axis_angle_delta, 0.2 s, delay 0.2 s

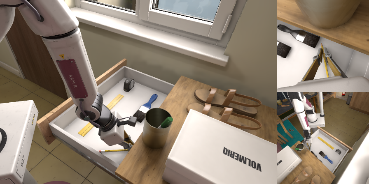R 514 -44 21, 49 -9 -87, -17 -98 0, 6. Camera 398 -390 626, 24 72 -65, 96 -26 7

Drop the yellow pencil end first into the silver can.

position: -1.7 1.7 4.4; rotation: -0.88 -0.36 -0.31 0.3; gripper: 0.0
